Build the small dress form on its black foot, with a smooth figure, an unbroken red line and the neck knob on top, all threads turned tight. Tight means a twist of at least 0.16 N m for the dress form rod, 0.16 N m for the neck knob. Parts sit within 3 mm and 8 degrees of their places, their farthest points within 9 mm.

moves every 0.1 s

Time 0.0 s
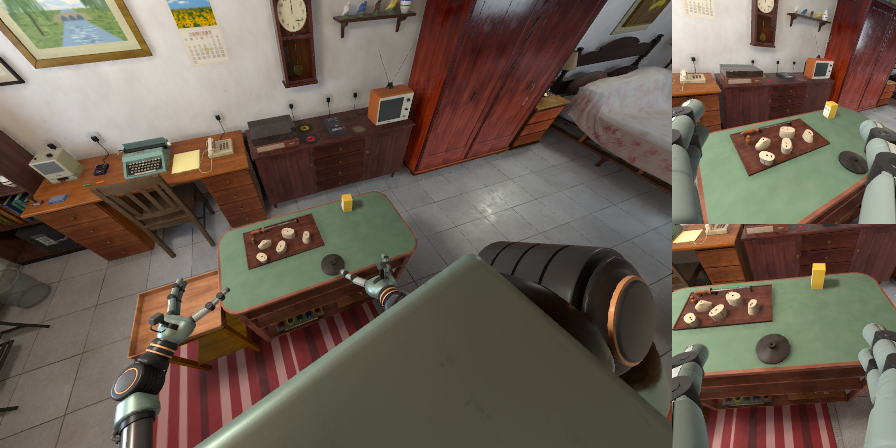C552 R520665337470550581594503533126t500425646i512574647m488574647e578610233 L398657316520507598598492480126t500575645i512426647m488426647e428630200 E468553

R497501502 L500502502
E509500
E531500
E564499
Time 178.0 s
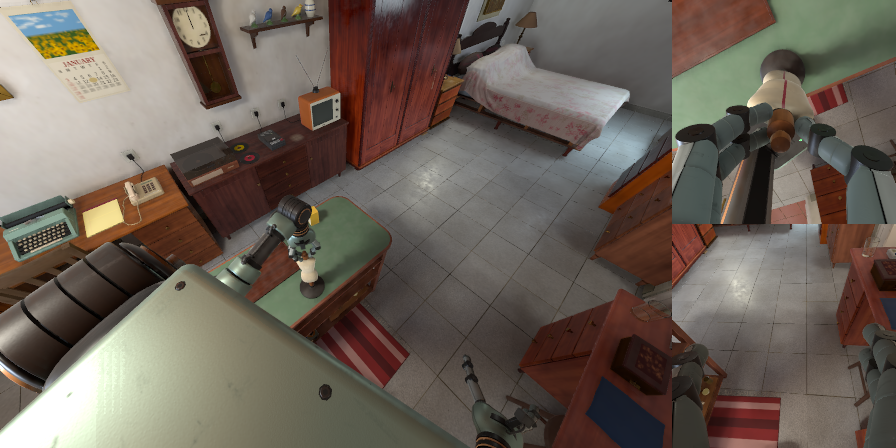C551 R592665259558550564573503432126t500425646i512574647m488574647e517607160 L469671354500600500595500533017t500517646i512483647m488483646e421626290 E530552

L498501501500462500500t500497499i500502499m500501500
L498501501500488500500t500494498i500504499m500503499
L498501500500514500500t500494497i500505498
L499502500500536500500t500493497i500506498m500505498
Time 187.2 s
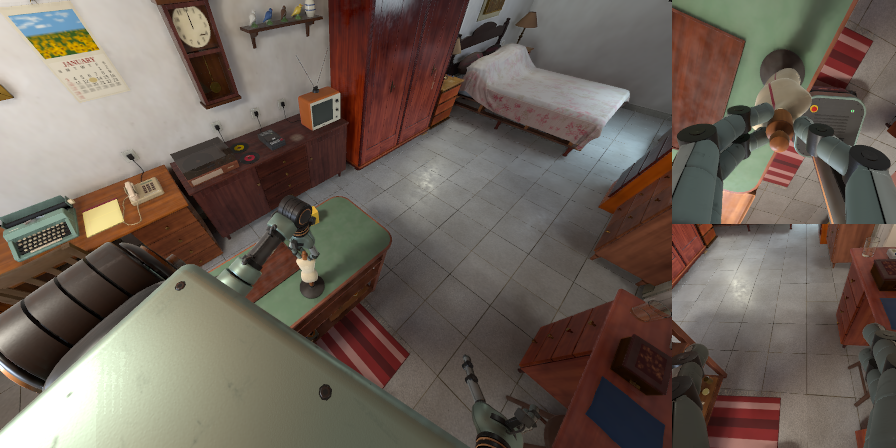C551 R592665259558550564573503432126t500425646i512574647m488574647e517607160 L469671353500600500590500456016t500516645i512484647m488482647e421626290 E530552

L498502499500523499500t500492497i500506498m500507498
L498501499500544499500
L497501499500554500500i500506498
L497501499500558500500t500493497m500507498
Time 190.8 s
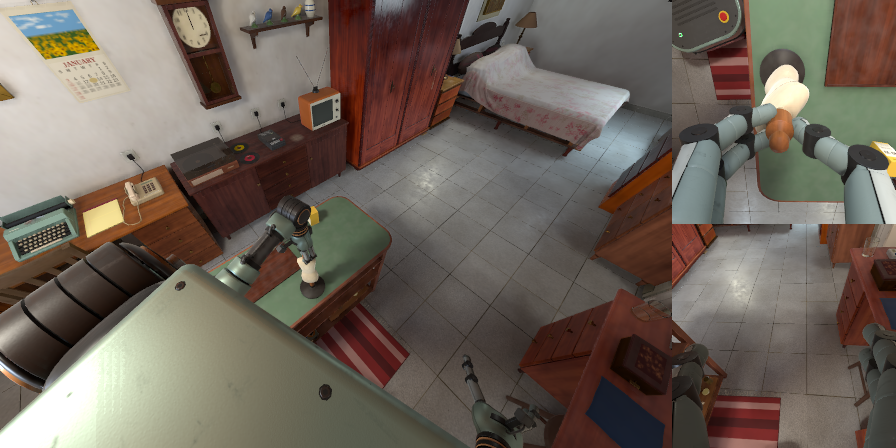C551 R592665260558550564573503432126t500425646i512574647m488574647e517607160 L468672354500600501438500579009t500513644i512486645m488487645e420626291 E530552

hold
Lt500480490i500517493m500514494
Lt500493497i500506498m500505498
Lt500501500i500499500m500499500
Lt500502500i500498500m500498500
Lt500503500i500498500m500497500
Lt500503500i500498500m500496500
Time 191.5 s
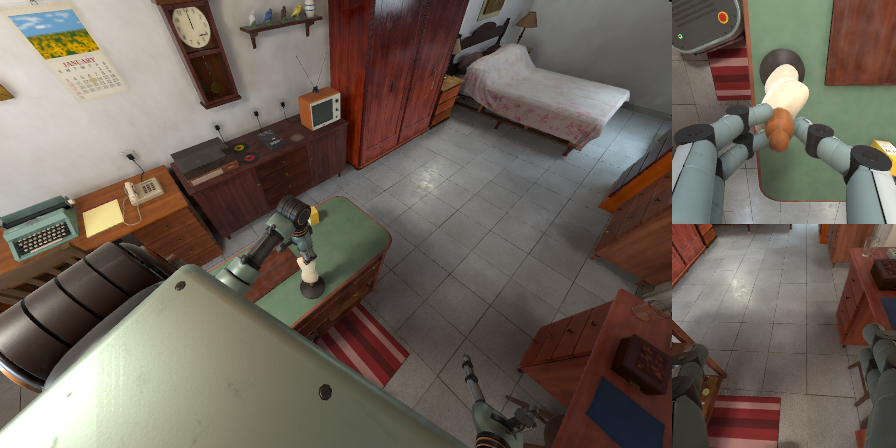C551 R592665260558550564573503432126t500425646i512574647m488574647e517607160 L468672354500600501439500579013t500515644i512483646m488486645e420626290 E530552

Li500498500
Lm500496501
Li500499500m500496501
Lm500496501
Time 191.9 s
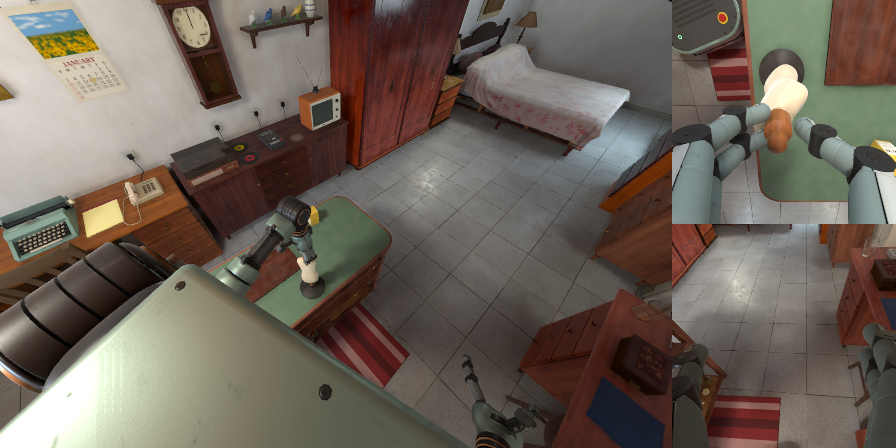C551 R592665259558550564573503432126t500425646i512574647m488574647e517607160 L468672354500600501439500579019t500518644i512481646m488483645e420626290 E530552

Lm500496501
hold
Li500501500
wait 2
L498500500t500510501i500491501m500490501
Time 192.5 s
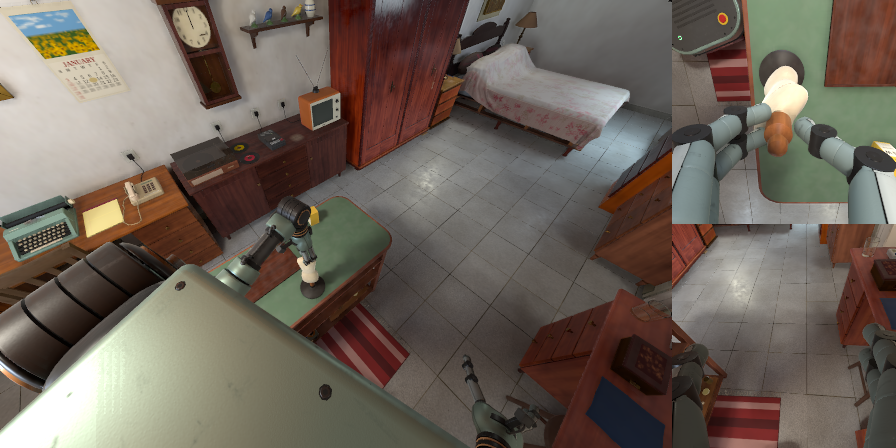C551 R592665259558550564573503432126t500425646i512574647m488574647e517607160 L468672354500600500439500579020t500518644i512481646m488480646e420626290 E530552

L498496500t500516501i500485501m500486501
L498490500501499500500t500515501
L498484499503498500500
L497478497507496500500t500504500i500496500
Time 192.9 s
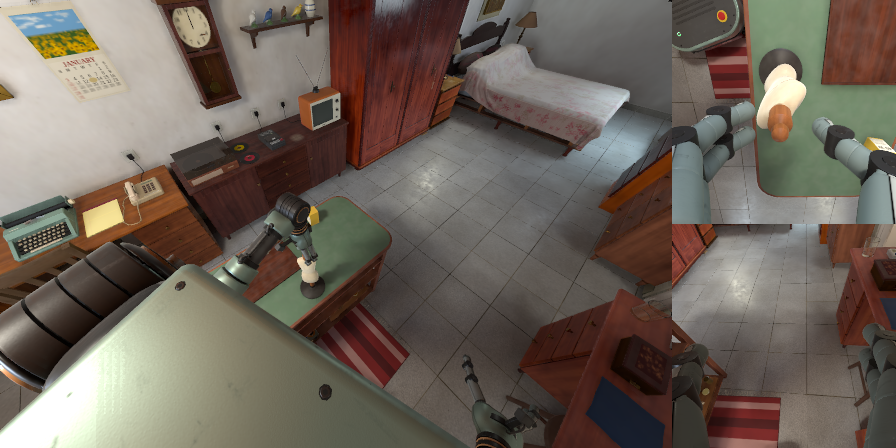C551 R592665259558550564573503432126t500425646i512574647m488574647e517607160 L468667353500600503437497578049t500533645i512467647m488467647e419626290 E530552

L496473495511493499500t500502500
L495470493514491499500
L493468492516490499500
L493470493516490499500
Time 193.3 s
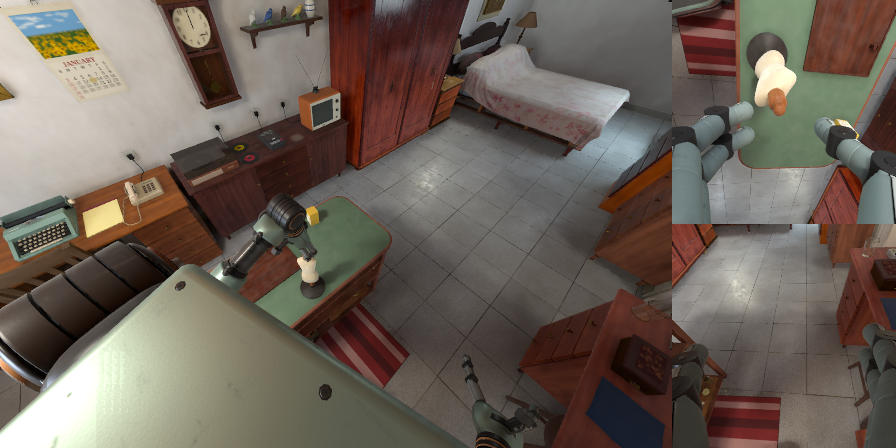C551 R592665260558550564573503432126t500425646i512574647m488574647e517607160 L467654351499597523428483567051t500535645i512466647m488467647e413624286 E530552

L493473495515490498500
L494480497512492498500
L494486498508495499500
L494493500504498500500
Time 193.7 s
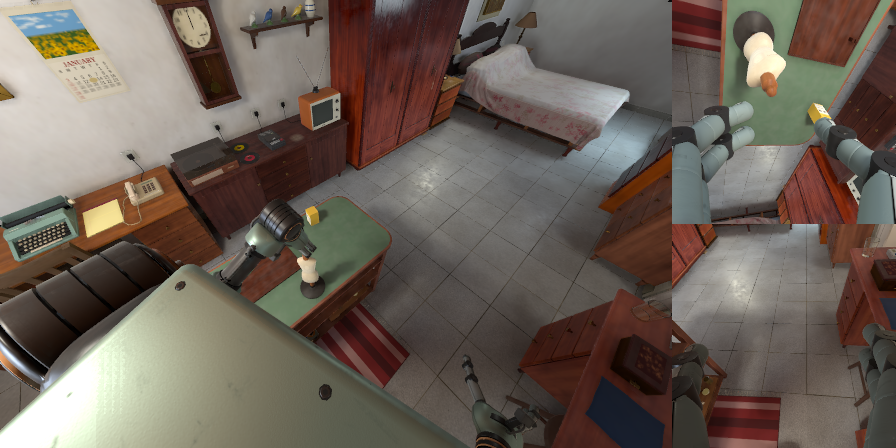C551 R592665260558550564573503432126t500425646i512574647m488574647e517607160 L467646349498593537421476557051t500535645i512466647m488467647e411625280 E530552

hold
hold
hold
hold
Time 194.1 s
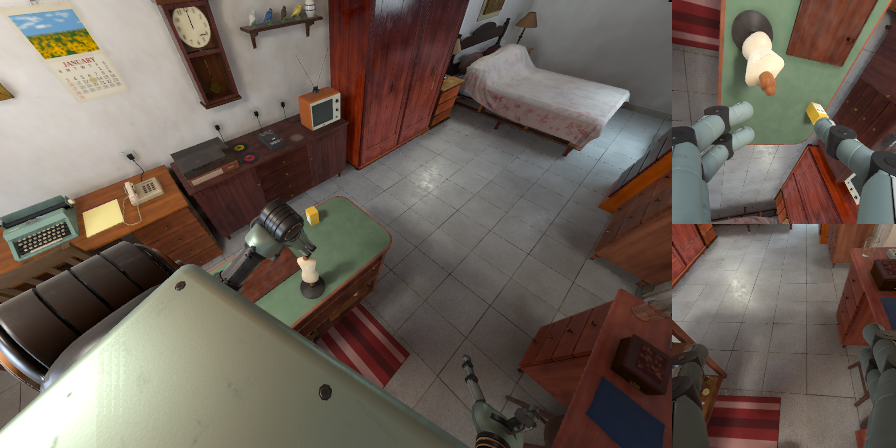C551 R592665260558550564573503432126t500425646i512574647m488574647e517607160 L466645349497593537421475556051t500535645i512466647m488467647e412625279 E530552

hold
L495502503
hold
hold
